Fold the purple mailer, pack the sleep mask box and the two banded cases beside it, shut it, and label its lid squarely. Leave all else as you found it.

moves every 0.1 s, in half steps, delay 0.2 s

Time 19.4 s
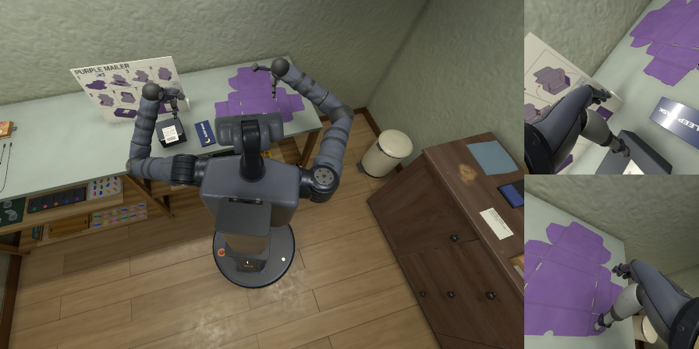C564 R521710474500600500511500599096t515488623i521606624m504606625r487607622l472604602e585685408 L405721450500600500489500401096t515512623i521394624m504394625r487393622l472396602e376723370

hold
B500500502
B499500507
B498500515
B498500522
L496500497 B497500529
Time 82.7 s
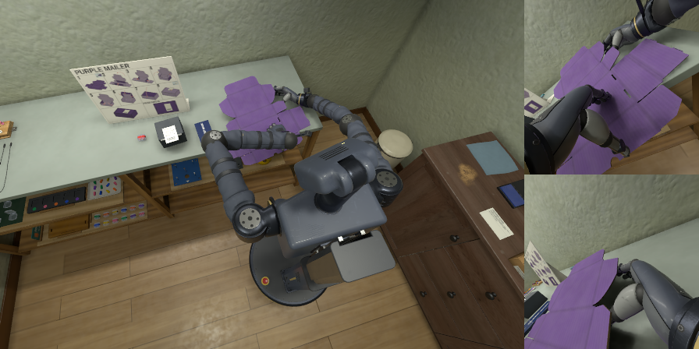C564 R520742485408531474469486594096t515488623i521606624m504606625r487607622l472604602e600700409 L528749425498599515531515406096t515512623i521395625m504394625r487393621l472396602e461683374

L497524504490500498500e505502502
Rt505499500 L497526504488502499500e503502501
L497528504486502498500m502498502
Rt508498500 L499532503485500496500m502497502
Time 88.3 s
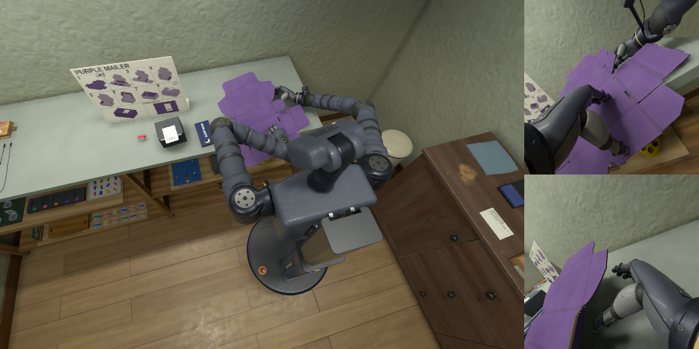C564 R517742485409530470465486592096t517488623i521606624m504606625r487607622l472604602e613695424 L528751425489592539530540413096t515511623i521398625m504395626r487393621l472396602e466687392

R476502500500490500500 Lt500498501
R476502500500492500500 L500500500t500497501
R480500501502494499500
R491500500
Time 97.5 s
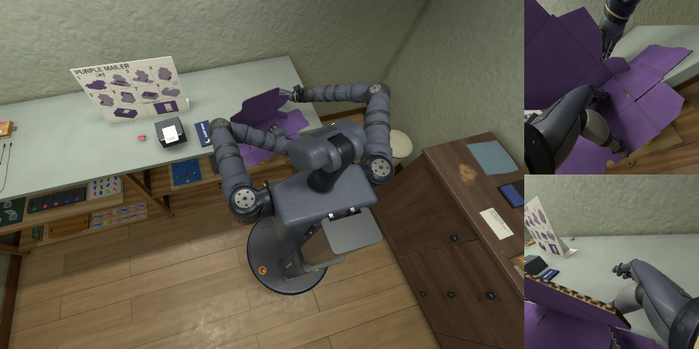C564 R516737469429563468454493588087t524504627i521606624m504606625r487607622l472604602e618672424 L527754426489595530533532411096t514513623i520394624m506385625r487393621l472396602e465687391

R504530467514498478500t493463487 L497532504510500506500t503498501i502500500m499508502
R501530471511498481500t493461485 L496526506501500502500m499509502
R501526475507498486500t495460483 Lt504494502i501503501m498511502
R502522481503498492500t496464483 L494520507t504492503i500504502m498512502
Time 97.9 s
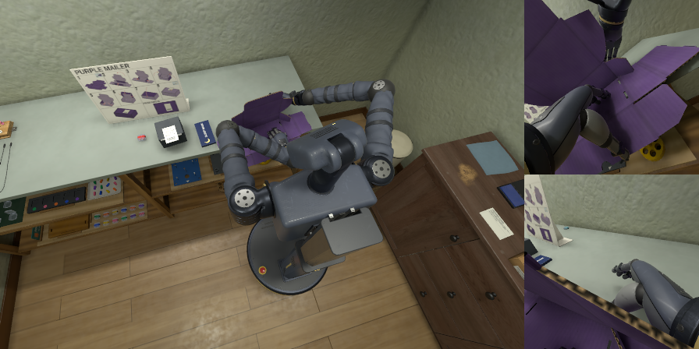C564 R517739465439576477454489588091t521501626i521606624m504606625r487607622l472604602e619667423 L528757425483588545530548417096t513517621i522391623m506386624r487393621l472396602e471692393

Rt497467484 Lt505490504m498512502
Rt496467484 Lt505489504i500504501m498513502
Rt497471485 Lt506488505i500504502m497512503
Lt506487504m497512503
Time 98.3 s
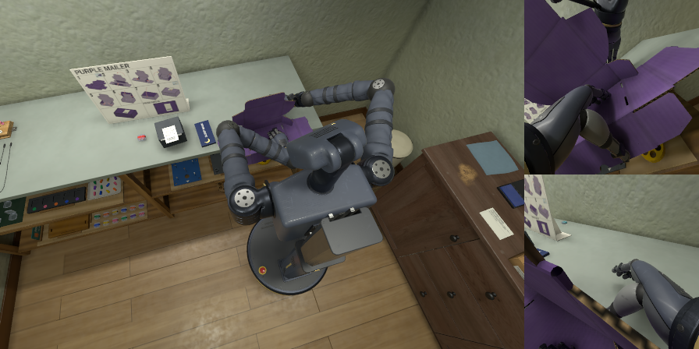C564 R518741464442579480454489588096t517493625i521606624m504606625r487607622l472604602e618665423 L528757425484588545530548417096t513518621i522393624m506390624r487393621l472396602e472692393

Lt506487504m497513503
Lt506487504
Rt498471486 L494518505t506488504i499504501m497514503
Lt507490503
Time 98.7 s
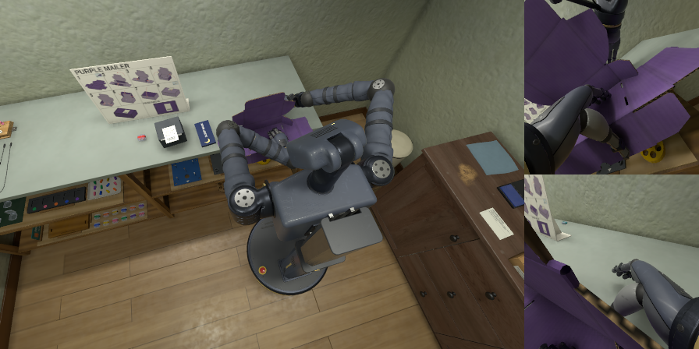C564 R517741464442579480454489588096t516493625i521606624m504606625r487607622l472604602e618666423 L528757425484588545530548417096t515514622i522393624m505391624r487393621l472396602e472692393

Rt498472486 Lt506491503i499504501m496514503
Lt504493502i500504502
Lt505494502i500505502m496514503
Rt499473487 Li500504501
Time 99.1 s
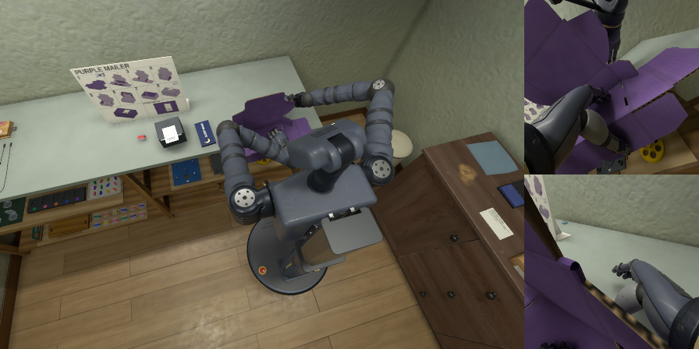C564 R518741463442579480454489588096t515493625i521606624m504606625r487607622l472604602e619666423 L528757425484588545529548417096t517511623i521394624m505392625r487393621l472396602e472692393

Lt503494502
hold
Rt499474488 Lt502493502
Rt500474488 Li500504501m496513503
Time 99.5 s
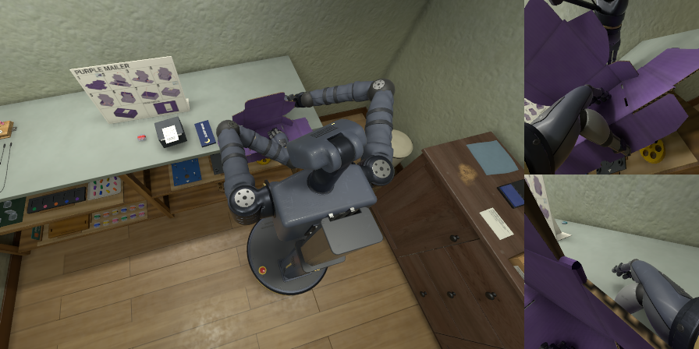C564 R518741463442579480454489588096t515493625i521606624m504606625r487607622l472604602e619666423 L528757425484588545529548417096t517512623i521395624m505393625r487393621l472396602e472692393

Lt502494501
Rt500474488 Lt501494502i500506502
Rt500474488 Li500507503
Rt500474489 Li500508503
Rt500475489 Li500507502
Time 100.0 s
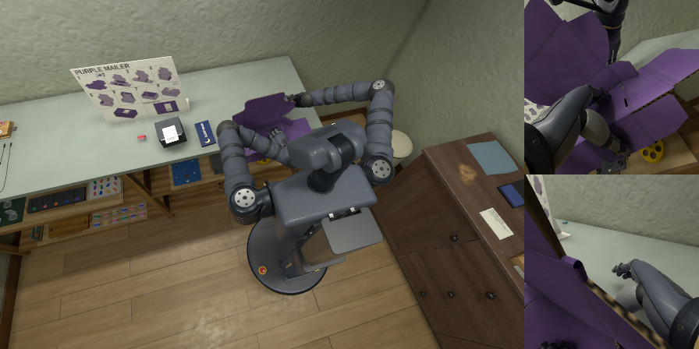C564 R518741463442579480454489588096t515494625i521606624m504606625r487607622l472604602e619666423 L528756425484588545529548417096t516513623i521396625m504394625r487393621l472396602e472692393

hold
Lt501493502i501505501
hold
Li501503501
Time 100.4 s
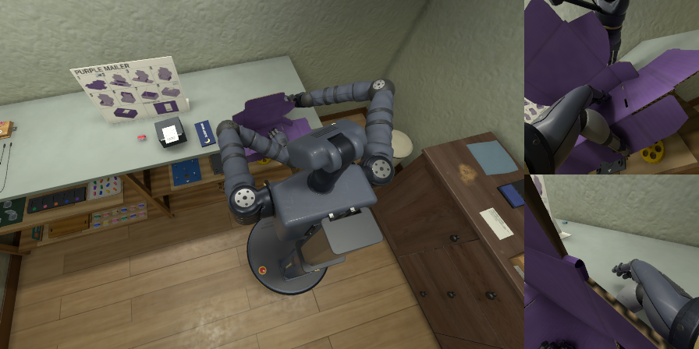C564 R518741463442579480454489588096t515494625i521606624m504606625r487607622l472604602e619666423 L528756425484588545530548417096t516513623i520398625m504395626r487393621l472396602e472692393

Rt501475489 Li501502501m497511502
Li501501500
Li501501500m498510501
Rt501475489 Lt501493502i501501500
Rt501476490
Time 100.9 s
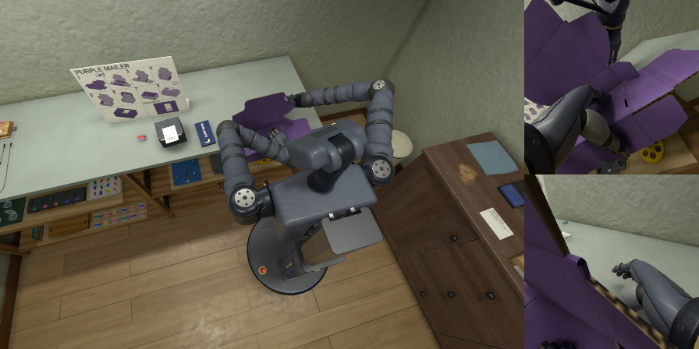C564 R518741463442579480454489588096t515494625i521606624m504606625r487607622l472604602e619666423 L528756425484588545530548418096t516512623i521397625m504394626r487393621l472396602e472692393

hold
Rt502476490
Rt502476490 Lt500493502i500503501
Rt502477490 Li500504501
Li500505501
Lt500494501i500506501
Rt502477490 Li500508502
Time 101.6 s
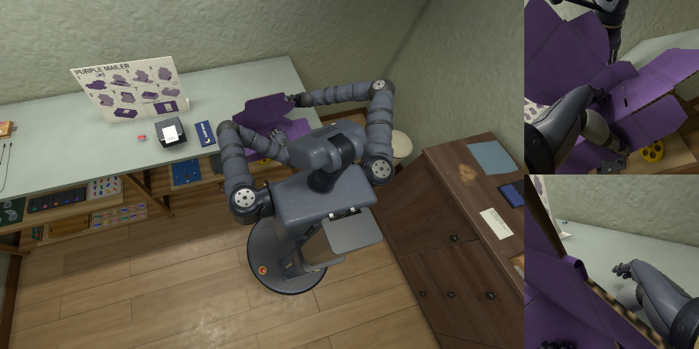C564 R518741463443579480454489588096t516494625i521606624m504606625r487607622l472604602e619666423 L528757425484588545530548417096t515512623i521396624m504394625r487393621l472396602e472692393

Rt502477491 Li500510503
Rt502478491 Li500511504
Li500512503m498510503
Lt500492502i500510502
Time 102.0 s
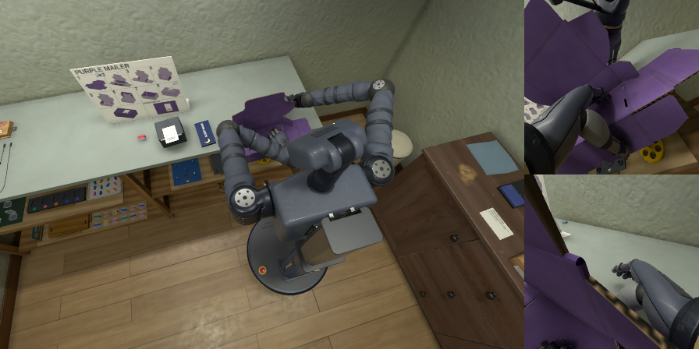C564 R518741463443579480453489588096t516495625i521606624m504606625r487607622l472604602e619666423 L528756425484588545530548418096t515512623i521397625m504394625r487393621l472396602e472692393

Li500510502
Rt503478491 Lm498509502
Rt503479491 Lt501491503i500511503m498508502
Rt503479492
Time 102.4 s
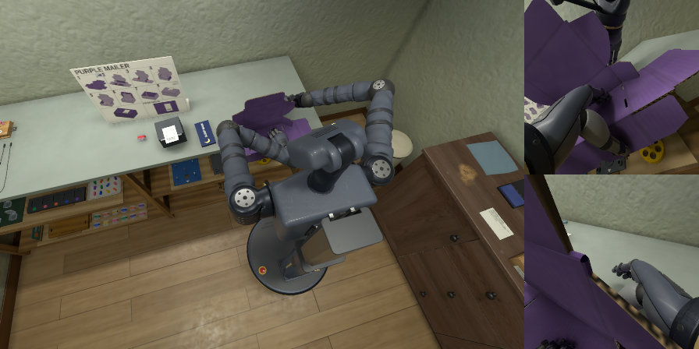C564 R518741463443579480453489588096t515495625i521606624m504606625r487607622l472604602e619666423 L528756426484588545530548418096t515512623i521398625m504395626r487393621l472396602e472692393

Rt503479492 Lt501491502i500511502
Rt503480492
Lt501493501i500510502m498507501
Lt501494501i500511502
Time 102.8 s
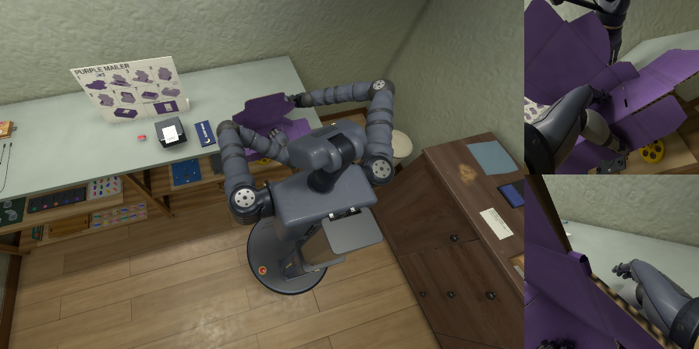C564 R518742463443579479453489588096t516495625i521606624m504606625r487607622l472604602e619666423 L528756425484588545530548418096t515511623i521398625m504395626r487393621l472396602e472692393

Lt501495501i500512503
Rt503480492 Lt500496501
Lt500497500
Li499511502
Lm498506501
Rt502480492
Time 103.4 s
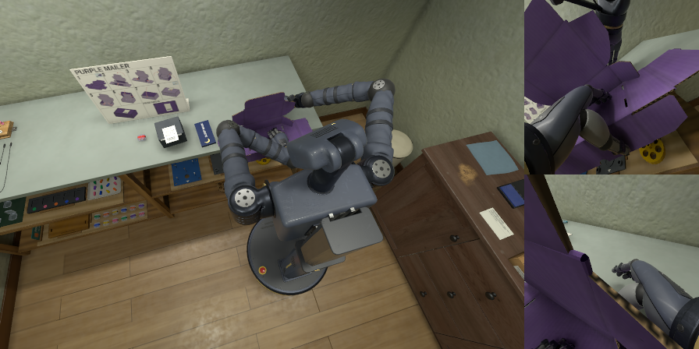C564 R518742463443579479453489588095t516496625i521606624m504606625r487607622l472604602e619666423 L528756426484588545530548418096t515511623i521398625m504395625r487393621l472396602e472692393

Li500512503m498506502
Li500511503
Rt501481492 Li500512503m498505502
Li499511502
hold
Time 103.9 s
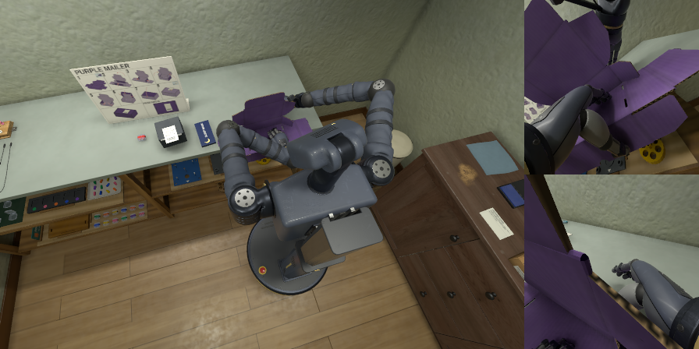C564 R518742463443579479453489588095t516496625i521606624m504606625r487607622l472604602e619666423 L528757425484588545530548418096t515511622i521397625m504394625r487393621l472396602e472692393

hold
Rt502481493 Li500512503
Li500511503
Li499512503m499505501
Rt502482493 Li499511502
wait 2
Li499512503
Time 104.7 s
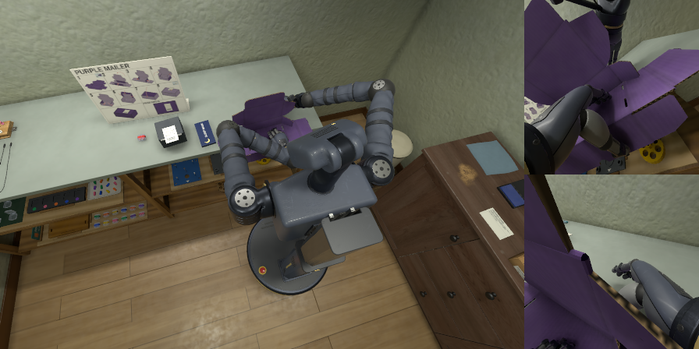C564 R518742463443579479453489588095t515496625i521606624m504606625r487607622l472604602e619666423 L528757425484588545530548418096t515511622i521397625m503394625r487393621l472396602e472692393

Rt502482493
Rt502483493
Lm500505501
Rt502483494
Rt502483494
Rt502484494
hold
Rt502485494 Li499512502
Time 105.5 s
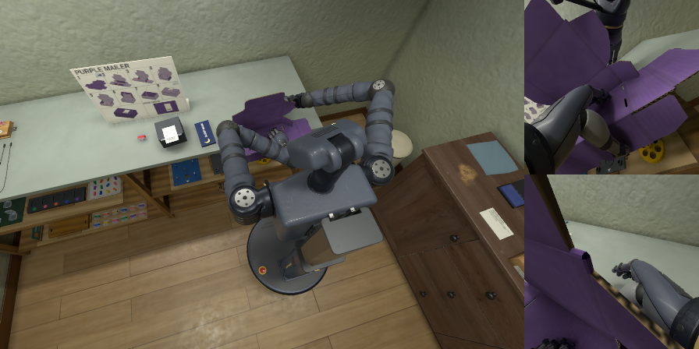C564 R518742463443579479453489588094t515497625i521606624m504606625r487607622l472604602e619666423 L528757425484588545530548418096t515511622i521397625m504394625r487393621l472396602e472692393

hold
Rt503486494
Rt503486495 Li499513503
Li499514504m500504502
hold
Li499512503
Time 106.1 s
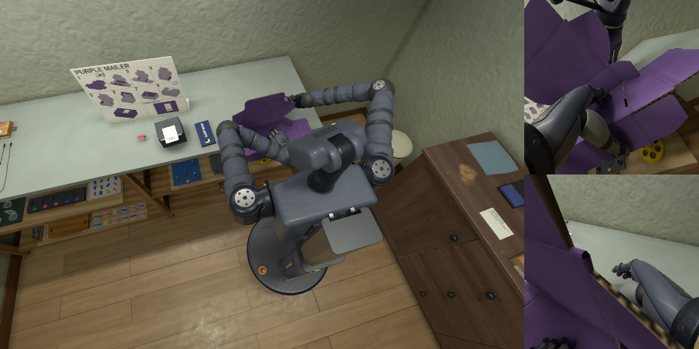C564 R518742463443579479453489588093t516498625i521606624m504606625r487607622l472604602e619666423 L528757425484588545530548418096t515511622i521397625m504394625r487393621l472396602e472692393

Li499511502
Li499510502m500504501
Li499509502
Li499508502
Li499507502
Li499506501m500503500
hold
Li499506501
Li499505502
hold
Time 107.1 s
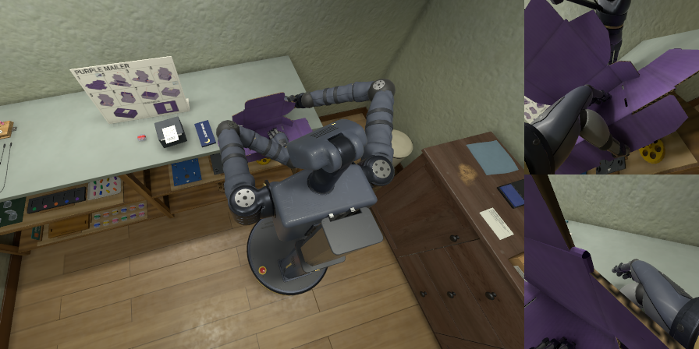C564 R518742463443579479453489588093t516498625i521606624m504606625r487607622l472604602e619666423 L528757425484588545530548418096t515511622i521397625m504394625r487393621l472396602e472692393

Li499504501
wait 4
Li499505502m499505502
hold
Li499505501m499506502
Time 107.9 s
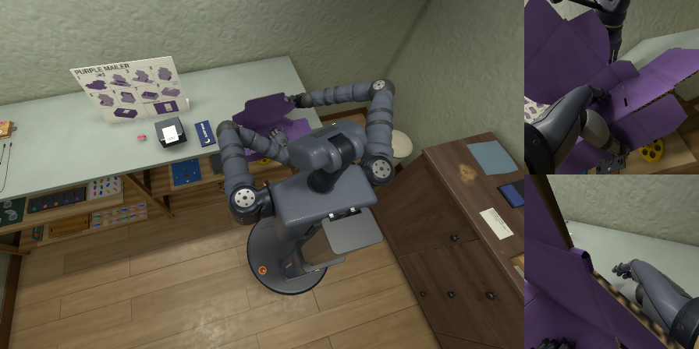C564 R518742463443579479453489588093t516498625i521606624m504606625r487607622l472604602e619666423 L528757425484588545530548417096t515511622i521395624m504393625r487393621l472396602e472692393

Li499504501
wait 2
Li499503501
Li499502501
Lm500506502
Lm500507502
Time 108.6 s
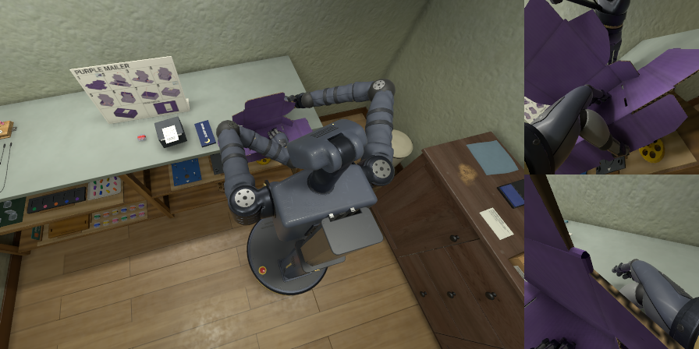C564 R518742463443579479453489588093t516498625i521606624m504606625r487607622l472604602e619666423 L528757425484588545530548417096t515511622i521396625m504393625r487393621l472396602e472692393

Li499502501
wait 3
Lm500508502
Li500502500
hold
Li500501500
Lm500509501
hold
Li499500500
Lm499509502
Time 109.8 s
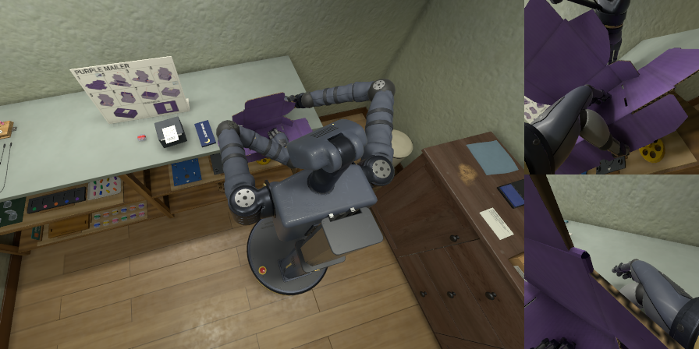C564 R518742463443579479453489588093t516498625i521606624m504606625r487607622l472604602e619666423 L528757425484588545530548418096t515511622i521396625m504393625r487393621l472396602e472692393

hold
Li499500500
R497502499
R497498508500502500500
R498494514 L493514503487498495500
R500494518 L493506503474498492500i500501500m499510502e473486495
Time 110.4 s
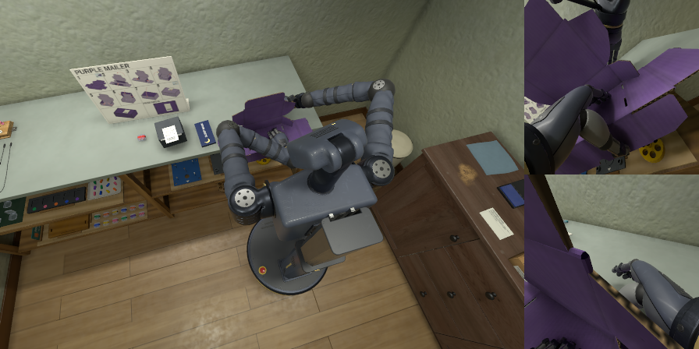C564 R518742463443579479453489588093t516498625i521606624m504606625r487607622l472604602e619666423 L528757425484588545530548417096t515511622i521394624m504393625r487393621l472396602e472692393

R501498517495502504500t501491496 L493500503465500488500e463480491
R508504516491504513500 L493498503460500486500m499511503e455480488
R511506515487506519500 L494498505457498485500e456482488
R513506514484506523500 L494500505457498485500e458484487
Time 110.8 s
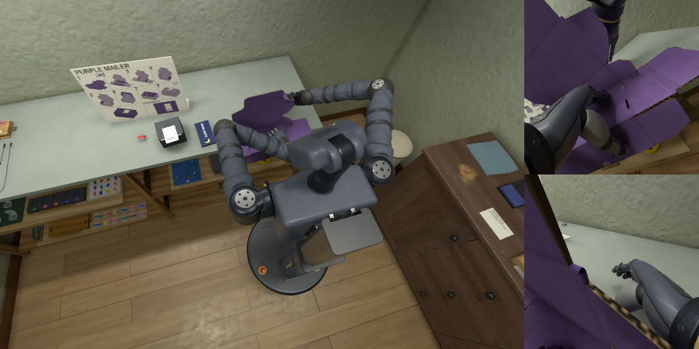C564 R518740466441578479454489588096t517488622i521606624m504606625r487607622l472604602e618666423 L528755425487593534532537413096t515511622i521395625m504393624r487393621l472396602e468689392

R514506515485506525500 L493502503457500485500t499498500i500497499
R513508514487508524500 L493504503460500486500t499501501i501496499
R513508514486508522500 L494510501470498488500t500504500i501495498
R513506514484506523500t500496499 L496516497481498493500i500497499
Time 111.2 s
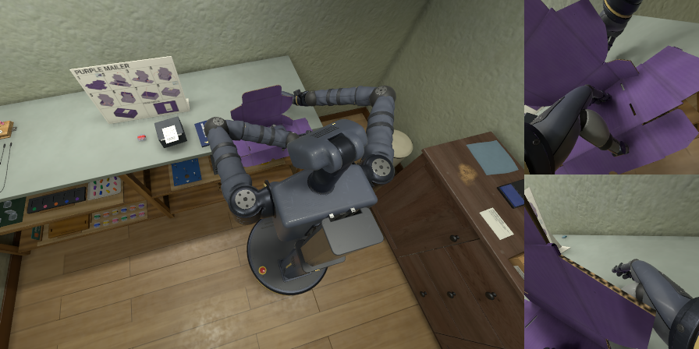C564 R519739468428565475460490591096t517487621i521606624m504606625r487607622l472604602e624676422 L528751425496599510534511407096t515508623i521398625m504394625r487393621l472396602e461684390

R513506514485506525500t499497499 Li500499500
R512506512485506525500 Lm499507503
R510508515491506522500
R501510520498502519500 L496522495
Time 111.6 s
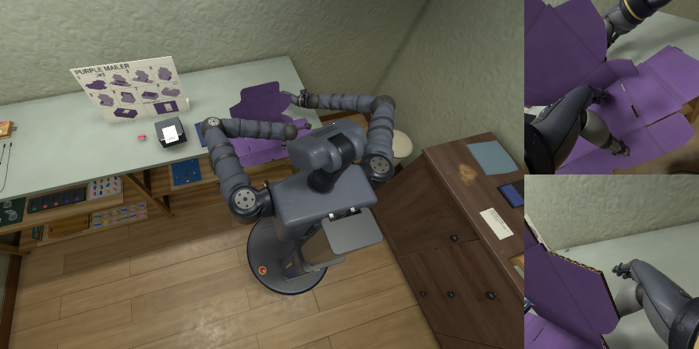C564 R521739471417548473466494594096t517486621i521606624m504606625r487607622l472604602e629687421 L528749426500600501535501406096t515512623i521393624m504395625r487393621l472396602e459683389

R497516521501500515500
R494518520502498514500 Lm499506502
R494516516502500510500t500498499
Rt499499500 Lm498505502
